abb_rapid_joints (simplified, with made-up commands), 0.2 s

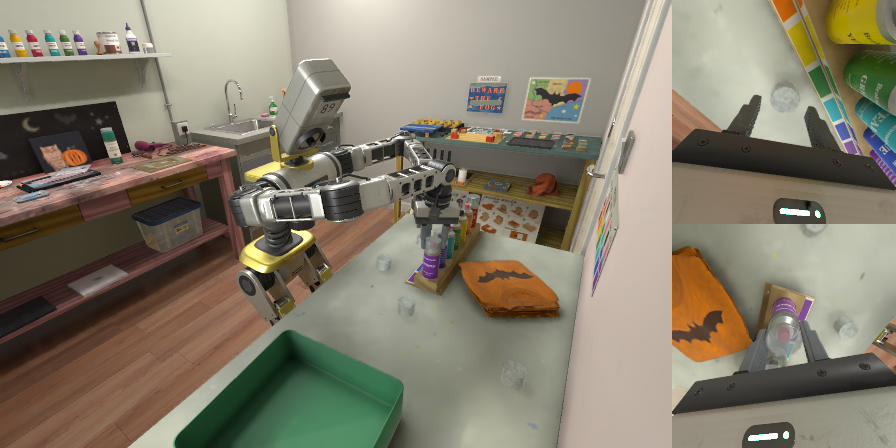R joints 104 0 -95 68 -76 90 -50, 466 54 139, 1 0 -100, -89 -47 0, 43. L joints 101 66 -102 122 -87 86 98, 364 260 66, 0 0 -100, 68 -73 1, 62. Torso joints 318. Base. Camera 718 -777 632, -51 73 -45, 83 56 -4
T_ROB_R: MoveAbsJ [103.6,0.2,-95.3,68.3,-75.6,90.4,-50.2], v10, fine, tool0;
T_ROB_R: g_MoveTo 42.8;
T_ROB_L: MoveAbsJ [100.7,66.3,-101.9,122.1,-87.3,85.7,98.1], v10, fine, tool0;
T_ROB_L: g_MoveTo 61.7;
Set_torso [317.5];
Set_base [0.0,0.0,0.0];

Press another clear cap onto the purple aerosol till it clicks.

T_ROB_R: MoveAbsJ [101.8,0.1,-96.6,68.8,-76.5,88.7,-50.0], v60, fine, tool0;
T_ROB_R: g_MoveTo 36.3;
T_ROB_L: MoveAbsJ [97.5,65.8,-103.2,121.3,-90.4,82.8,98.0], v150, fine, tool0;
Set_torso [315.8];
Set_base [-0.1,0.0,0.0];
